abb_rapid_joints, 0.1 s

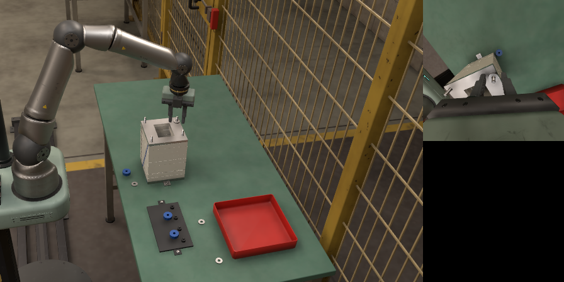R joints -38 23 -40 96 16 67 104, 536 60 196, 0 0 -100, 94 -34 0, 34. Torso joints 485. Base. Camera 101 -1395 1281, 29 74 -61, 95 -30 10
MoveAbsJ [-37.6,22.5,-39.9,95.8,15.6,67.5,104.0], vmax, fine, tool0;
g_MoveTo 34.5;
Set_torso [484.6];
Set_base [0.0,0.0,0.0];

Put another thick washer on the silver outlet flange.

MoveAbsJ [-37.8,21.8,-40.1,94.4,15.0,69.4,104.5], vmax, fine, tool0;
